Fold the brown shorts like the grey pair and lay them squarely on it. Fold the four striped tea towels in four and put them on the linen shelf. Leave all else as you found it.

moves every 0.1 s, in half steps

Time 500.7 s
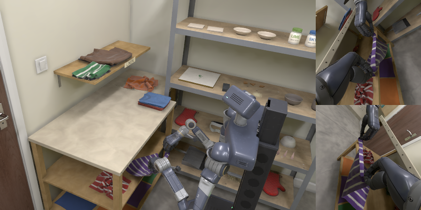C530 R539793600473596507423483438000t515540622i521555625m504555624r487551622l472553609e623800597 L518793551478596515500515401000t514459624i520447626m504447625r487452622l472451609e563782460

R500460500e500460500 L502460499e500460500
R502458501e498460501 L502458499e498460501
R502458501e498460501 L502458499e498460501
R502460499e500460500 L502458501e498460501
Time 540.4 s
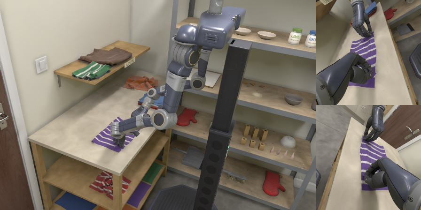C530 R486754608493600500427495431000t515542623i521557625m504556624r487552622l473554609e574669617 L465754559496600505498505400000t515459623i521445625m504444625r488449621l473447610e521664499

R503500503t500494500i500504500m500507501r500509501l499509501 L501498498t500504500i500495500m500494500r499490501l498491501
R505500503t500482502i500514501m500514501r500514500l498517501 L501498496t500516501i500485500m500487500r499482501l499482501
R505500503t500478501i500517500m500513500r500518500l500518500 L503498495t500521502i500482501m500484500r500479500l501478500
R505498503i500514500m500513500r500512499 L503498495t500518501i500485500m500486500r501486499
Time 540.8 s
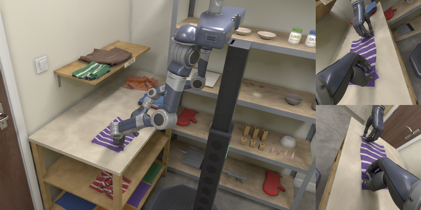C530 R487754609493600500427495431024t515529624i521568626m504567625r487564622l471569610e574669617 L465753558496600505499505400023t515471624i521433625m504433625r487434622l471431611e521664499

R505498505r500510500l501508499 L503500495r501491499l501493499
R505498505r500506500 L503500495m500497500l500497499
R507500502 L501498496
R507500502 L501498496
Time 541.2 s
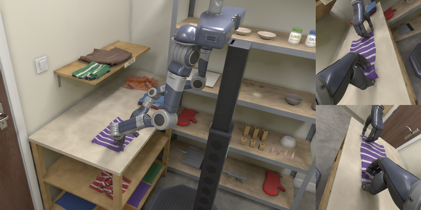C530 R487754610493600500427495431039t515520624i521574625m504574625r487575622l472576609e575669617 L465754557496600505498505400040t515481624i521426625m504426625r488425621l472423609e521664499

R505498503 L503498495
R505498503 L503498495
R505500505 L503498495
hold
